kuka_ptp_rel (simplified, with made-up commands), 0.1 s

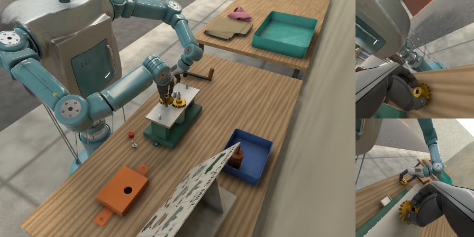R joints 75 14 -67 89 86 -73 -31, 440 57 172, 0 1 -100, -16 99 1, 18, tips 16 30 124, 21 63 124, 5 63 125. L joints 64 61 -82 102 107 -81 -106, 335 276 33, 0 0 -100, 77 64 1, 38, tips 15 -20 124, 21 -73 125, 4 -73 125. Torso joints 308. Base. Camera 861 -609 797, -35 63 -69, 87 49 1

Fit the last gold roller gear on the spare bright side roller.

R: PTP_REL {A1 0.04, A2 -0.16, A3 0.05, A4 -0.40, A5 0.41, A6 -0.28, A7 -0.92}
R: GRIP(3.1)
L: PTP_REL {A1 -0.19, A2 -0.16, A3 -0.07, A4 -0.17, A5 -0.14, A6 0.18, A7 -0.08}
L: GRIP(38.0)
